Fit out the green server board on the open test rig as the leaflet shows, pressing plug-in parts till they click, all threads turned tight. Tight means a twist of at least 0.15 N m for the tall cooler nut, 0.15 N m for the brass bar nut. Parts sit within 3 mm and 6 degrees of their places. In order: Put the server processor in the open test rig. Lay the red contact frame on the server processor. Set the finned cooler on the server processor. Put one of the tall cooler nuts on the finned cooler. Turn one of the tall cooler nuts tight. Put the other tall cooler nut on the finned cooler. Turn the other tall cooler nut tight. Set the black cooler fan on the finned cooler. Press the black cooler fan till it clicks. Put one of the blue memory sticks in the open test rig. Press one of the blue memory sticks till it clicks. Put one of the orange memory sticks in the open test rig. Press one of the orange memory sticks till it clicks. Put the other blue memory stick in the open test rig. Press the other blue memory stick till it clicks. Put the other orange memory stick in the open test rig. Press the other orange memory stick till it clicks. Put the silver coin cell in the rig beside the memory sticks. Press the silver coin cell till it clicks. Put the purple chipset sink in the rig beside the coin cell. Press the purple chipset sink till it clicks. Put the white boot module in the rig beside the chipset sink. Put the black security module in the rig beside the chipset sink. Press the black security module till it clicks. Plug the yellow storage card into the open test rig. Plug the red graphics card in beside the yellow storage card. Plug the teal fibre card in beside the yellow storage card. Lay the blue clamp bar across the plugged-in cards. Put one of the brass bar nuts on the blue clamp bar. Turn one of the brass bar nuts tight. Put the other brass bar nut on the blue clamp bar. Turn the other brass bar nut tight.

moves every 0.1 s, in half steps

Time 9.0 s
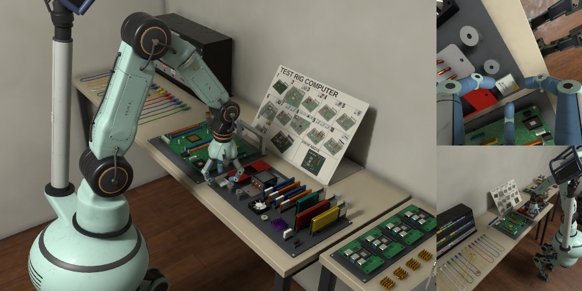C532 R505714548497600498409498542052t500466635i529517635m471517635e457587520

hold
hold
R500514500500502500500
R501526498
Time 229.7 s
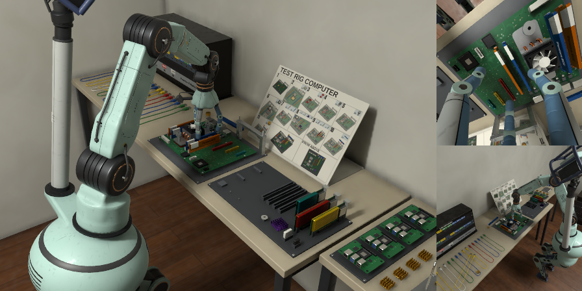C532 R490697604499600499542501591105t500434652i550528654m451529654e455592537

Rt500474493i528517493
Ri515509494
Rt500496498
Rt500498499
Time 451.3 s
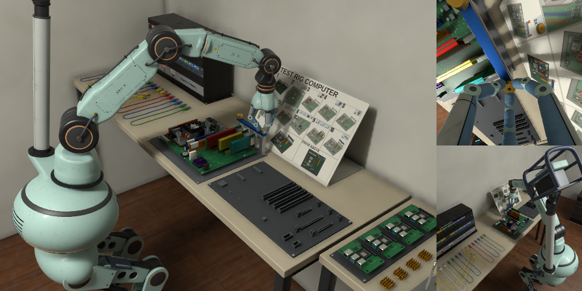C532 R543695598500600500593500464015t500485646i514506646m488508646e461611577

R500498500500518500500t501525485i466486475m527478477
R500498500500518500500
R500498500500520500500
R500498500500520500500
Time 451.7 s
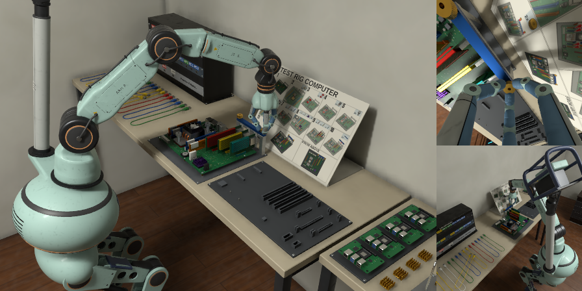C532 R542695598500600500587500451015t500485646i514506646m488508646e461611577

R500498500500516500500
R500498500500512500500
R500498500500508500500t501525485i465487475m526477477
R500498500500506500500
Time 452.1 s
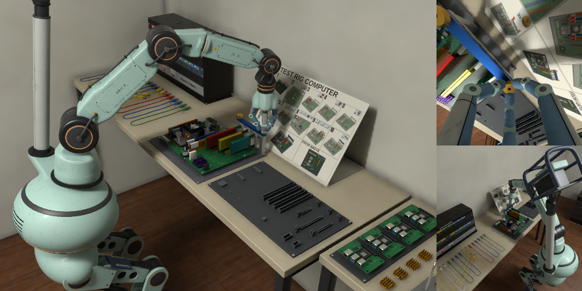C532 R542695598500600500583500444015t500485646i514506646m488508646e461611577

R500498500500508500500
R500498500500508500500
R500498500500508500500
R500498500500508500500t501525485i465488474m526476476
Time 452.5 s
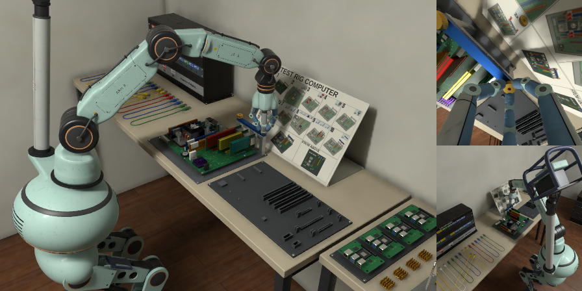C532 R542695598500600500580500440015t500485646i514506646m488508646e461611577

R500498500500508500500
R500498500500506500500
R500498500500506500500
R500498500500508500500
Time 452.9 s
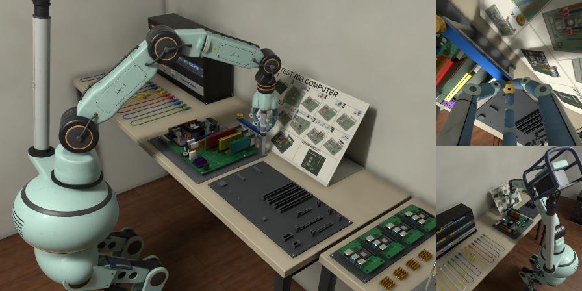C532 R542695598500600500577500437015t500485646i514507646m487508646e461611577

R500498500500508500500
R500498500500508500500t501525485i465489474m525476476
R500498500500508500500t501525485
R500498500500508500500t501525485m525475476
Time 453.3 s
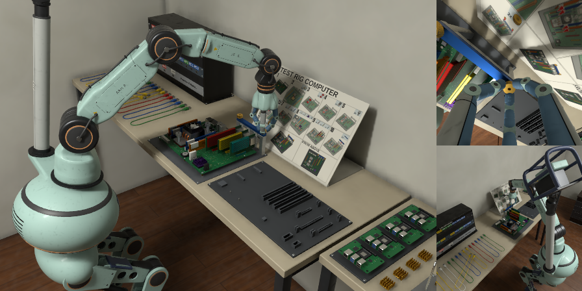C532 R542695598500600500575500433015t500485646i514507646m487508646e461611577

R500498500500508500500t501525485
R500498500500508500500t501525485i465489475
R500498500500508500500t501525485
R500498500500508500500t501525485
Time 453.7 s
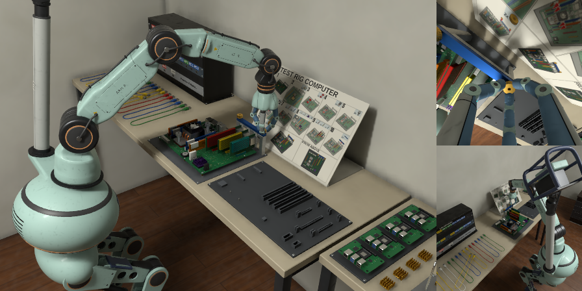C532 R543695598500600500571500429015t500485646i514507646m487508646e461611577

R500498500500508500500t501525485
R500498500500508500500t501525485
R500498500500508500500t501525485
R500500500500500500500t501525485
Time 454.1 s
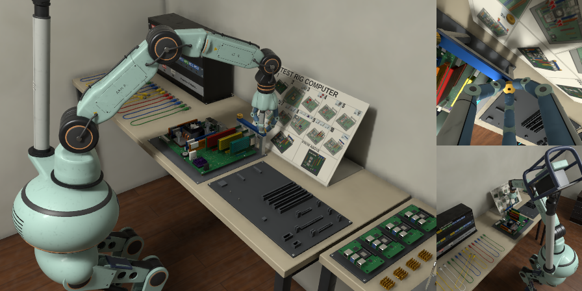C532 R543695598500600500568500426015t500485646i514507646m487508646e461611577

Rt501525485
Rt502525485
Rt502525485i464489475
Rt502525485
Rt501522487i468487477m526479478
Rt501511495i484494492m512490493
Rt500499500i500501500m499500500
